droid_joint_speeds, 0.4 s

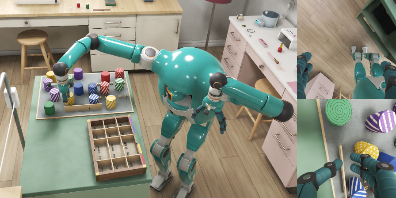R joints 102 94 -75 86 -84 101 -27, 474 -508 110, -19 -17 -97, -71 -66 25, 13, tips 0 -16 145, 12 15 146, -12 14 146. L joints 115 94 -47 130 -53 106 -18, 329 251 248, -1 -1 -100, 0 -100 1, 126, tips 0 75 145, 12 -74 147, -12 -74 147. Torso joints 382. Base. Camera 1407 573 1242, -67 -40 -63, -55 83 6

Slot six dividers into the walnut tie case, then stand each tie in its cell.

[-0.07, 0.12, 0.02, 0.13, 0.08, -0.18, 0.00, 0.89, 0.000, 0.000, 0.000, 0.000, 0.000, 0.000, 0.000, 0.000, 0.000, 0.00, 0.00, 0.00, 0.00, 0.00, 0.00, 0.01, 0.00, 0.000, 0.000, 0.000, 0.000, 0.000, 0.000, 0.000, 0.000, 0.000, 0.000, 0.000, 0.000, 0.000]
